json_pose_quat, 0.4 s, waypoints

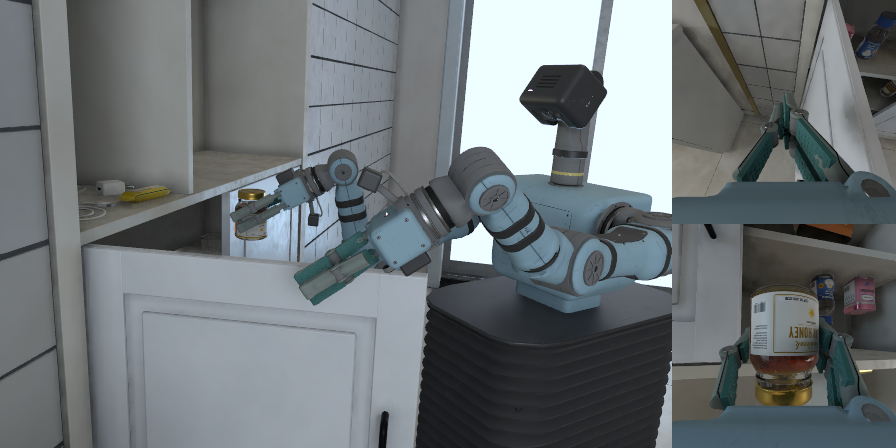R 561 -361 871, 71 -49 -50, 57 82 0, 67. L 689 185 913, 67 -44 -59, -55 -83 0, 0. Camera 1008 768 1148, -50 -84 -23, -86 50 4
{"right": {"position": [0.561, -0.361, 0.871], "rotation": [0.478, 0.257, 0.827, -0.148], "gripper": 0.067}, "left": {"position": [0.689, 0.185, 0.913], "rotation": [0.129, 0.854, -0.257, 0.433], "gripper": 0.000}}

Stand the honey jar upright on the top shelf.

{"right": {"position": [0.560, -0.361, 0.863], "gripper": 0.057}, "left": {"position": [0.688, 0.185, 0.905]}}
